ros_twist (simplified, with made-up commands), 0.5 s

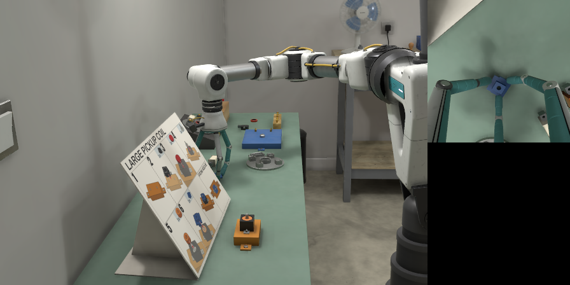R 521 -309 20, 0 0 -100, 29 -96 0, 34, tips 0 -22 199, 20 12 199, -21 12 199. Camera 427 1146 583, 6 -95 -30, -100 -5 -5

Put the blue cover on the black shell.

twist: {linear: {x: -0.129, y: 0.184, z: 0.046}, angular: {x: 0.01, y: 0.00, z: -0.20}}
gripper: {position: 0.019}
thumb: {thumb_x: 0.000, thumb_y: 0.000, thumb_z: 0.000}
index: {index_x: 0.000, index_y: 0.000, index_z: 0.000}
middle: {middle_x: 0.000, middle_y: 0.000, middle_z: 0.000}
